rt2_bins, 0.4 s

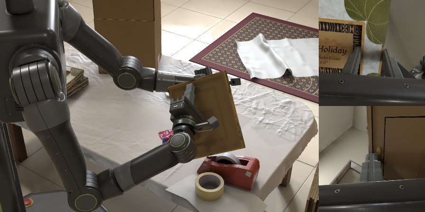R 501 -51 463, 29 91 30, 54 10 -84, 0. L 534 -33 460, -41 -74 54, -12 63 77, 38. Camera 221 -1307 1287, 12 81 -57, 99 -16 -2

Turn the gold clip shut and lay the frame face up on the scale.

0 132 125 116 117 111 141 255 128 128 128 132 135 124 191
